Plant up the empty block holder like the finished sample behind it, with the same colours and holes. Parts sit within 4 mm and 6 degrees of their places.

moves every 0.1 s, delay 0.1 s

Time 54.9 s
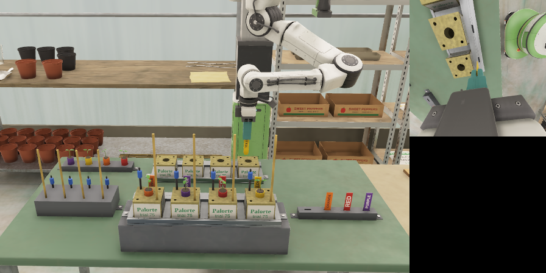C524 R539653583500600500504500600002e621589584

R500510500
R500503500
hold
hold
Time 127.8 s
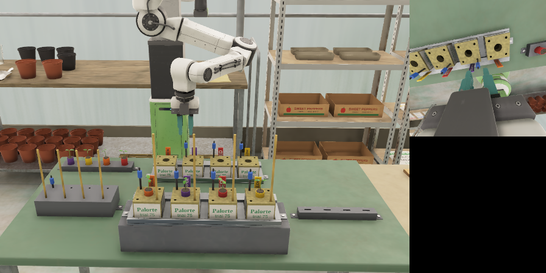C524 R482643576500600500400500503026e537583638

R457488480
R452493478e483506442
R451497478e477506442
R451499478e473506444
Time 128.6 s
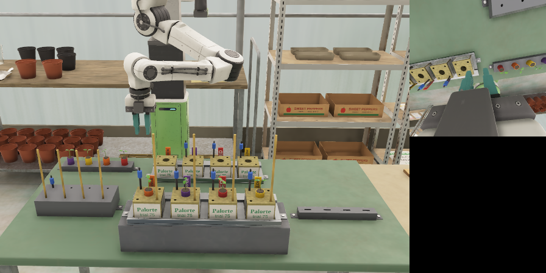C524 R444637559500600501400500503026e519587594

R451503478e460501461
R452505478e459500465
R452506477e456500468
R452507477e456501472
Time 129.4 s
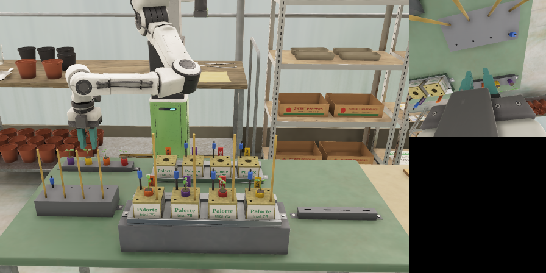C524 R403642541500600501400500503026e481588566

R454516478
R458522480e455501492
R463528482
R474532487
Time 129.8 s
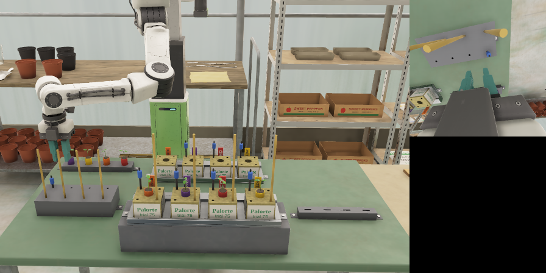C524 R383649532500600501400500503026e460589561

R488534494
R498530498
R501522499
R501513500
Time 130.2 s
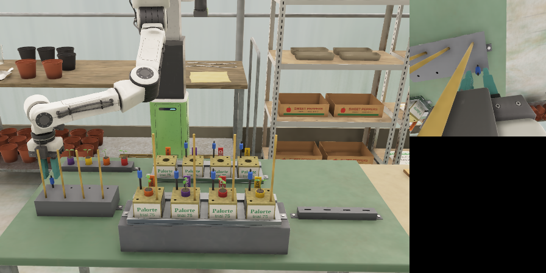C524 R376663529500600501400500503026e450594562

R501505500
hold
hold
R500499500499500500482
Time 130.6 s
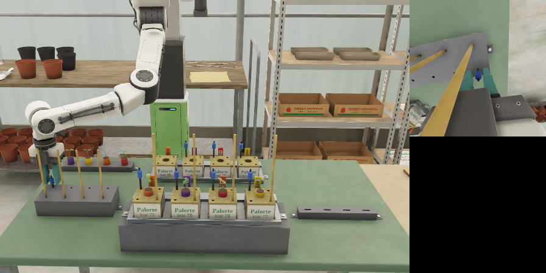C524 R376666529500600500400500503026e450596563

hold
hold
hold
hold
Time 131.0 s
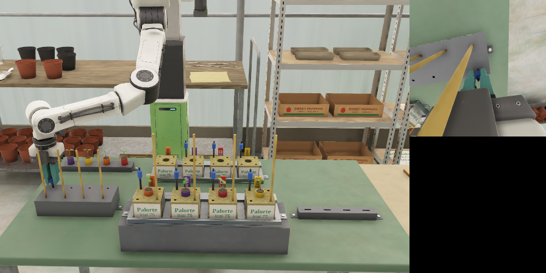C524 R376666529500600500400500503013e450595563

hold
R499493500
R499481500e503490495
R500467500e505483492
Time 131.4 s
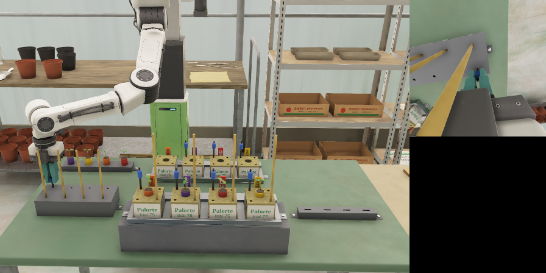C524 R376664529500600500400500503012e450595563

R501456500e506479491
R506453504e511481493
R515458509e520485496
R526468515e531491500
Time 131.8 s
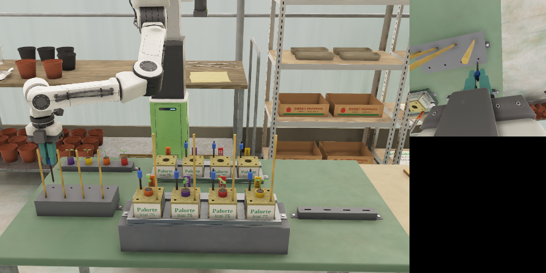C524 R378646530500600499400500503012e454587559

R537477522501500500500e541497505
R544484526e547501510
R546488527e548503514
R546492528e547504517
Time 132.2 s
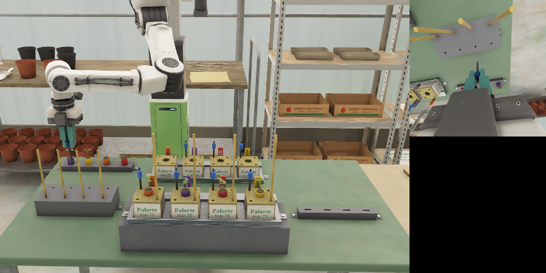C524 R394637539500600499400500503012e470585561

R546495529e546504520
R547496528e546501523
R547498528e548490523
R547500528e548488526
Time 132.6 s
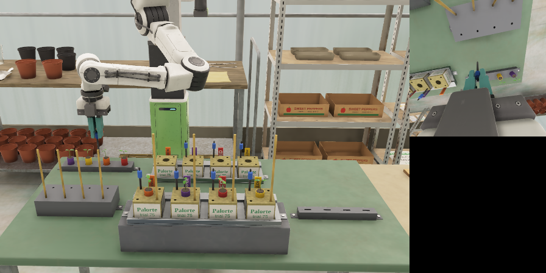C524 R413634550500600499400500503012e491587569

R547501529e546495532
R547502528e543500538
R547504528e542501543
R546507528e540500547
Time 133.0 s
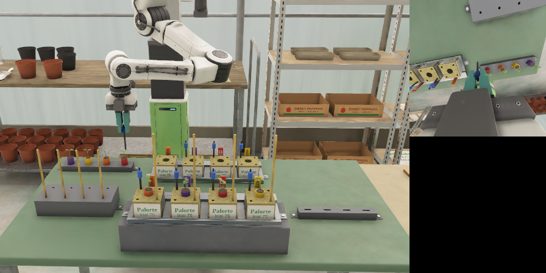C524 R434635562500600500400500503012e511584583

R545510528e537499550
R542513525
R537516522
R527518516
